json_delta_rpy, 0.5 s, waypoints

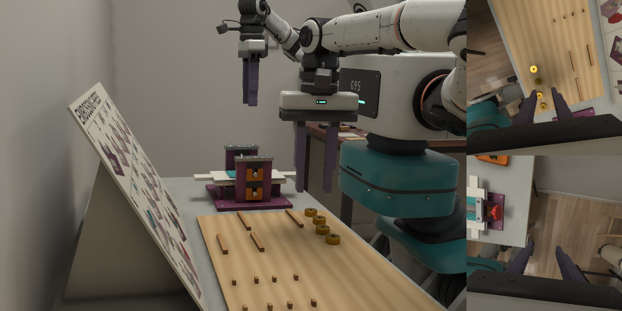R 313 -325 993, -1 0 -100, 1 -100 0, 60. L 308 198 893, 0 0 -100, 99 -15 0, 38. Base. Camera 602 976 1122, -18 -96 -21, -98 18 2

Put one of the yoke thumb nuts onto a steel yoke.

{"right": {"position": {"x": -0.1, "y": 0.0, "z": 0.0}, "rotation": {"roll": -0.1, "pitch": -0.1, "yaw": 0.0}}, "left": {"position": {"x": -16.8, "y": 64.8, "z": -39.2}, "rotation": {"roll": 0.4, "pitch": -0.1, "yaw": 19.4}}, "base": {"forward": 0.1, "left": 0.0, "turn_left": 0.0}}
